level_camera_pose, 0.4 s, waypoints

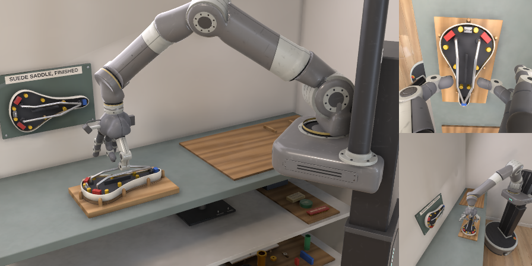R -264 693 1487, 0 100 -1, -51 1 86, 48, tips 0 -37 158, 30 111 167, 0 34 160, -30 112 167. Base. Camera 803, 0 37 93, 100 1 0
R434673622500600499449501586048t500500500i500500500m500500500r500500500 B500500500

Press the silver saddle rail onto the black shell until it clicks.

R434658622500600499449501586048t500500499i500512491r500512490
